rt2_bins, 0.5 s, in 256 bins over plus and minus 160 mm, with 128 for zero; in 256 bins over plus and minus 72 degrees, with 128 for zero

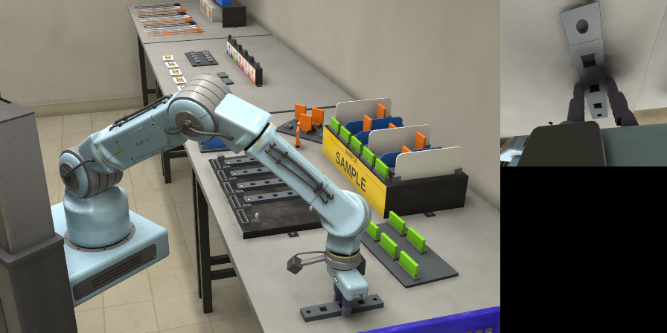R 216 -582 16, -1 0 -100, -54 -84 0, 29. Base. Camera -619 -1114 765, 67 61 -42, 67 -74 -1

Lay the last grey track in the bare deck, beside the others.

0 137 142 148 128 128 128 250 128 128 128
